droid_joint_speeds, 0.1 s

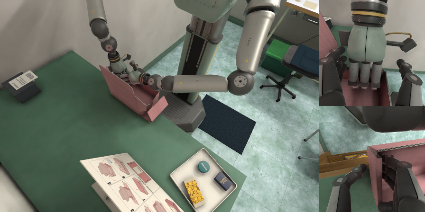R joints 68 47 -98 103 -58 -11 50, 449 -174 806, -1 24 -97, 0 97 24, 23, tips 0 -21 145, 23 20 146, 0 20 146, -23 20 146. L joints 48 26 -90 90 -14 11 134, 438 -173 879, 1 -95 -33, -100 -2 2, 120, tips 0 70 145, 23 -68 147, 0 -68 147, -23 -69 146. Torso joints 795. Base. Camera 867 364 1577, -46 -30 -84, -63 78 7

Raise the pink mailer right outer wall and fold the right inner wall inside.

[0.00, 0.01, 0.00, 0.03, 0.00, -0.02, 0.01, 0.81, 0.000, 0.000, 0.000, 0.000, 0.000, 0.000, 0.000, 0.000, 0.000, 0.000, 0.000, 0.000, 0.07, 0.18, 0.01, 0.34, -0.02, -0.19, -0.11, 0.05, 0.000, 0.000, 0.000, 0.000, 0.000, 0.000, 0.000, 0.000, 0.000, 0.000, 0.013, 0.007, 0.001, 0.000, 0.000, 0.00]
